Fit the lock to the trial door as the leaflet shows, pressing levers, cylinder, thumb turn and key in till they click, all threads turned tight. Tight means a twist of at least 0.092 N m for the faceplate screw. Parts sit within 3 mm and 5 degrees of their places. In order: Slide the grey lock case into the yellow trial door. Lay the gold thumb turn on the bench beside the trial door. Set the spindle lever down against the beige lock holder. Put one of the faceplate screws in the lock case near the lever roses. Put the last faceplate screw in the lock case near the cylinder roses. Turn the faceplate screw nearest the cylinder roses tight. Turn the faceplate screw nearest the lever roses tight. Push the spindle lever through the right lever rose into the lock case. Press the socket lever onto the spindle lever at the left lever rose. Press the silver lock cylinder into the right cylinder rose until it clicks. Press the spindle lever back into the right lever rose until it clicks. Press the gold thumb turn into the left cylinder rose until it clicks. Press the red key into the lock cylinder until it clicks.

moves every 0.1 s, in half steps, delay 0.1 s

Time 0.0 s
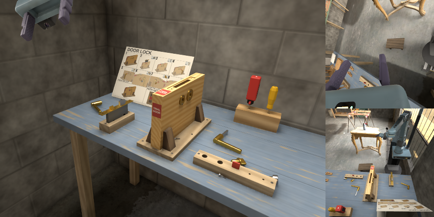C524 R438518354518556419408539507072e357462366

hold
R500494500
R500480500e500482500
R500464500e500464500
R500452500e500456500
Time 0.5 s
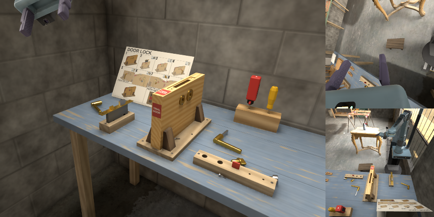C524 R438515354518556419408539507072e356461366

R500452500e498458499
R500454500e498458499
R500460500e500458500
R500472500e504460502
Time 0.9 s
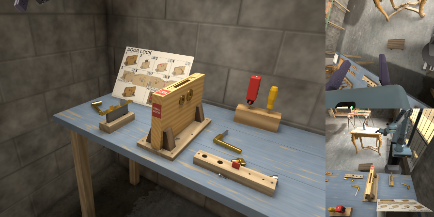C524 R438504354518556419408539507072e356449366

Re504476502
hold
hold
hold
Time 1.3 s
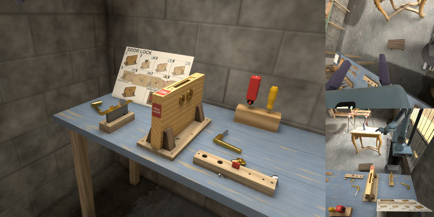C524 R438503354518556419408539507072e357446366

hold
B500500499
B503500492
B507500480
B511500466
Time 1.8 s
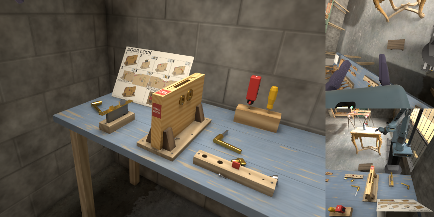C524 R438503352516556419409539509072e358446366

B515500453
B519501444
B523503435
B525504429
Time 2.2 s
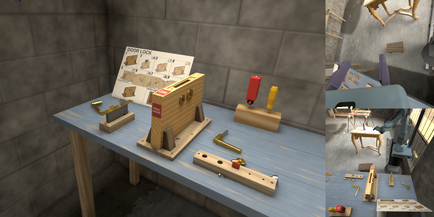C524 R442503342502556417411539524072e365446369

B525504425
B525506425
B524508427
B522508432
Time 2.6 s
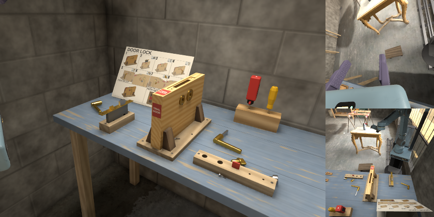C524 R442503329484556419419539544072e373446373

B519508438
B515508448
B512507458
B508505471
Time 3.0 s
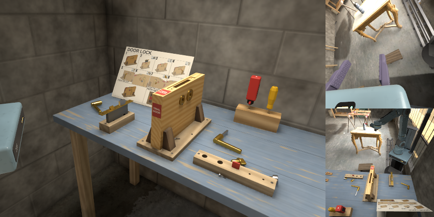C524 R440503321471556423427539556072e379446375

B503502485
hold
hold
hold
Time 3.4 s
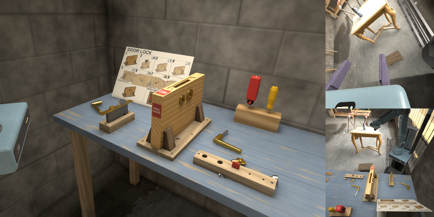C524 R439503319468556424429539558072e379446375

hold
hold
E502500
E518504
E545510
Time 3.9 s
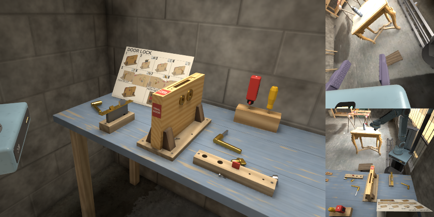C524 R439503319469556423429539558072e379446375

E569515
E576517
E559513
hold
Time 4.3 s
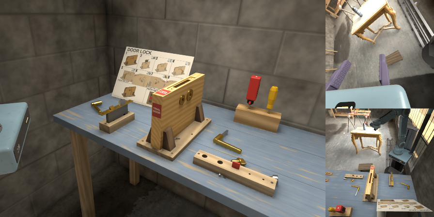C524 R439503319469556423429539558072e379446375

hold
hold
hold
hold
hold
